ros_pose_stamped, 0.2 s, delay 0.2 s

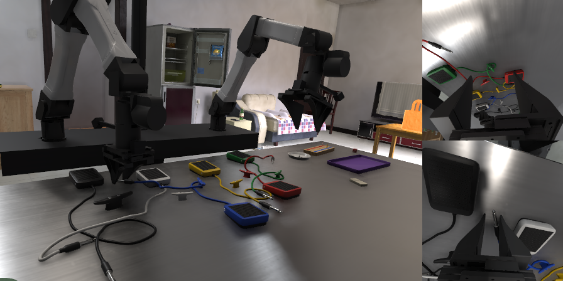R 337 -196 814, 1 1 -100, -19 98 1, 26. L 477 323 947, 7 -32 -95, 99 -5 9, 75. Camera 1053 -434 1088, -80 57 -22, 57 82 7
right_pose: {position: {x: 0.3372, y: -0.1960, z: 0.8139}, orientation: {x: -0.097, y: 0.995, z: 0.004, w: 0.006}}
right_gripper: {position: 0.0257}
left_pose: {position: {x: 0.4770, y: 0.3230, z: 0.9465}, orientation: {x: 0.721, y: 0.673, z: -0.085, w: 0.141}}
left_gripper: {position: 0.0747}

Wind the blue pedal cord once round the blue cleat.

right_pose: {position: {x: 0.3368, y: -0.1976, z: 0.8136}, orientation: {x: -0.095, y: 0.995, z: -0.001, w: 0.005}}
